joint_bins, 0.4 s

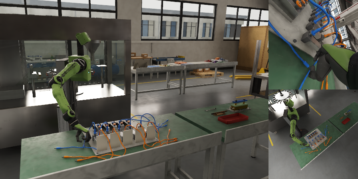R joints -47 75 66 13 51, 273 -675 884, 5 -39 -92, 98 21 -3, 9, tips 17 30 106, 18 64 108, 7 44 74, -10 41 66. Torso joints 820. Base. Camera 754 -2031 1629, -9 97 -24, 100 9 1

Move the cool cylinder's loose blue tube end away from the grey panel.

147 104 125 121 103 25 128 128 128 128 128 128 128 128 128 128 128 128 128 128 128 128
